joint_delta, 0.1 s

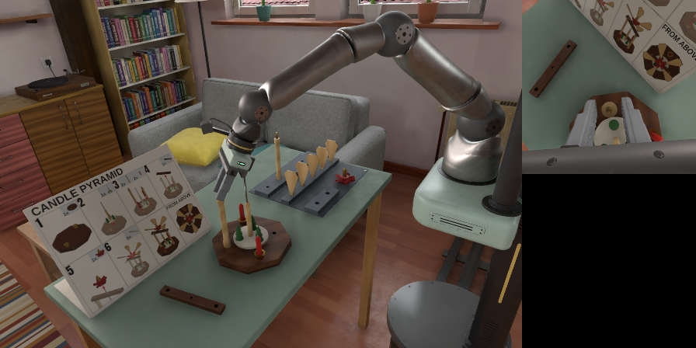R joints -47 43 10 72 -12 37 8, 481 588 186, 29 38 -88, 80 -60 0, 28. Torso joints 479. Base. Camera -87 1103 642, 56 -67 -48, -79 -61 -7

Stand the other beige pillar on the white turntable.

R502486501512501502500500 B500500500
